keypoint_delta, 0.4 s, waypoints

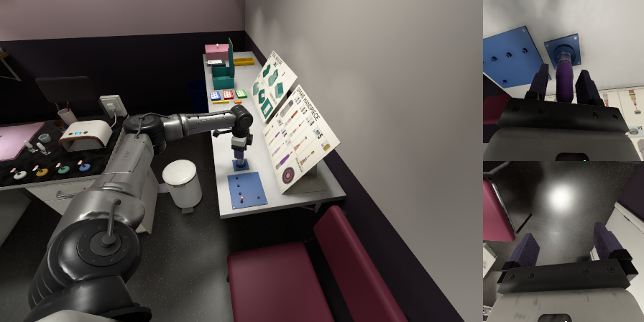R 443 642 -357, 0 100 0, 43 0 -90, 94. L -3 575 611, 0 100 -1, 25 1 97, 48. Base. Head 65 46. Camera 663, 0 72 69, 100 0 0

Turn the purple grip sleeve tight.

R500500500 L500505499490499463510500540 B500500500
